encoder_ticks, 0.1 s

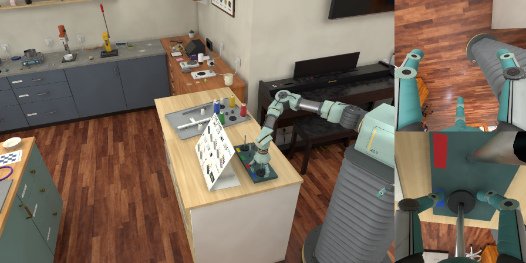R joints 95 78 -122 103 -117 75 47, 381 -486 43, 0 0 -100, -75 67 0, 73, tips 0 -44 146, 38 22 146, -39 22 146. L joints 117 45 -87 113 -109 128 -64, 404 205 377, 0 0 -100, 0 -100 0, 142, tips 0 82 147, 71 -41 147, -71 -41 147. Torso joints 439. Base. Camera 1371 358 1232, -45 -69 -57, -81 58 -5
3127,2936,664,3224,722,2898,2585,73,0,-44,146,38,22,146,-39,22,146,3379,2557,1059,3332,807,3505,1317,142,0,82,147,71,-41,147,-71,-41,147,439,0,0,2048

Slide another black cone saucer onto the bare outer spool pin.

3135,2940,665,3228,721,2910,2580,73,0,-44,146,39,22,146,-39,23,146,3379,2557,1058,3331,807,3505,1317,142,0,82,147,71,-41,147,-71,-41,147,439,0,0,2048
